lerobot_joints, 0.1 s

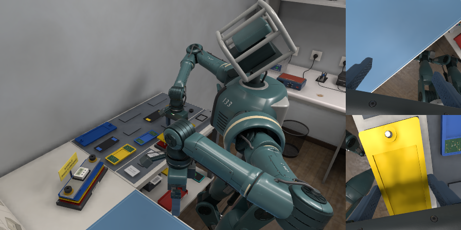R joints 102 56 -119 134 -98 72 23, 314 -201 68, 0 0 -100, 82 -57 0, 86. L joints 34 105 -12 130 -66 98 -144, 274 370 260, 0 0 -100, 0 -100 0, 110. Torso joints 419. Base. Camera 254 886 849, 6 -84 -54, -100 -8 2
{"right_j1.pos": 102.4, "right_j2.pos": 55.5, "right_j3.pos": -119.1, "right_j4.pos": 134.3, "right_j5.pos": -98.1, "right_j6.pos": 71.8, "right_j7.pos": 23.0, "right_grip.pos": 78, "left_j1.pos": 33.9, "left_j2.pos": 105.0, "left_j3.pos": -12.3, "left_j4.pos": 130.3, "left_j5.pos": -65.8, "left_j6.pos": 98.4, "left_j7.pos": -143.8, "left_grip.pos": 100, "t1.pos": 418.7, "forward.pos": 0.0, "left.pos": 0.0, "turn_left.pos": 0.0}

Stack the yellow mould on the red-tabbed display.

{"right_j1.pos": 99.9, "right_j2.pos": 54.8, "right_j3.pos": -120.1, "right_j4.pos": 133.3, "right_j5.pos": -101.2, "right_j6.pos": 70.3, "right_j7.pos": 23.7, "right_grip.pos": 70, "left_j1.pos": 34.0, "left_j2.pos": 105.0, "left_j3.pos": -12.4, "left_j4.pos": 130.3, "left_j5.pos": -65.8, "left_j6.pos": 98.4, "left_j7.pos": -143.9, "left_grip.pos": 100, "t1.pos": 418.7, "forward.pos": 0.0, "left.pos": 0.0, "turn_left.pos": 0.0}
